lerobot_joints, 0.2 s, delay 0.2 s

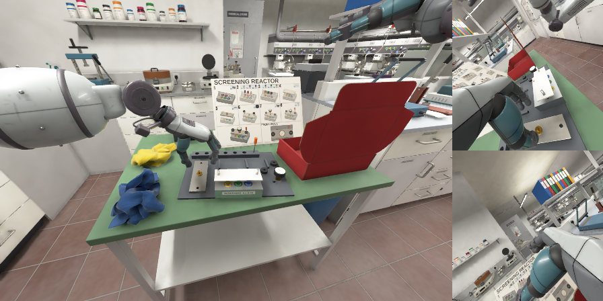R joints 80 60 8 134 -132 81 -77, 650 -363 453, 78 57 -26, 62 -75 24, 119, tips 21 -14 152, 30 130 154, 6 130 155. L joints 138 42 -97 108 110 -49 -24, 697 -10 96, 9 -5 -99, -10 99 -6, 62, tips 21 -17 153, 34 -99 155, 9 -99 155. Torso joints 285. Camera 264 -17 405, 83 -16 -54, -19 -98 0
{"right_j1.pos": 79.7, "right_j2.pos": 59.9, "right_j3.pos": 8.3, "right_j4.pos": 134.0, "right_j5.pos": -132.2, "right_j6.pos": 80.8, "right_j7.pos": -76.5, "right_grip.pos": 100, "right_thumb_x.pos": 21.3, "right_thumb_y.pos": -13.6, "right_thumb_z.pos": 151.9, "right_index_x.pos": 29.9, "right_index_y.pos": 129.6, "right_index_z.pos": 153.6, "right_middle_x.pos": 5.7, "right_middle_y.pos": 130.3, "right_middle_z.pos": 154.5, "left_j1.pos": 138.2, "left_j2.pos": 42.0, "left_j3.pos": -96.9, "left_j4.pos": 108.0, "left_j5.pos": 110.2, "left_j6.pos": -48.9, "left_j7.pos": -24.5, "left_grip.pos": 52, "left_thumb_x.pos": 21.0, "left_thumb_y.pos": -16.8, "left_thumb_z.pos": 153.2, "left_index_x.pos": 34.0, "left_index_y.pos": -99.4, "left_index_z.pos": 154.8, "left_middle_x.pos": 9.1, "left_middle_y.pos": -98.9, "left_middle_z.pos": 154.6, "t1.pos": 284.9}

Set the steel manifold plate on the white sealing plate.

{"right_j1.pos": 79.1, "right_j2.pos": 59.8, "right_j3.pos": 8.6, "right_j4.pos": 134.2, "right_j5.pos": -132.3, "right_j6.pos": 80.6, "right_j7.pos": -76.6, "right_grip.pos": 100, "right_thumb_x.pos": 21.2, "right_thumb_y.pos": -13.5, "right_thumb_z.pos": 151.9, "right_index_x.pos": 30.0, "right_index_y.pos": 129.5, "right_index_z.pos": 153.6, "right_middle_x.pos": 5.7, "right_middle_y.pos": 130.2, "right_middle_z.pos": 154.5, "left_j1.pos": 131.9, "left_j2.pos": 41.2, "left_j3.pos": -92.8, "left_j4.pos": 102.9, "left_j5.pos": 117.3, "left_j6.pos": -55.8, "left_j7.pos": -45.0, "left_grip.pos": 52, "left_thumb_x.pos": 21.1, "left_thumb_y.pos": -16.1, "left_thumb_z.pos": 153.2, "left_index_x.pos": 34.0, "left_index_y.pos": -99.3, "left_index_z.pos": 154.8, "left_middle_x.pos": 9.1, "left_middle_y.pos": -99.3, "left_middle_z.pos": 154.6, "t1.pos": 287.0}
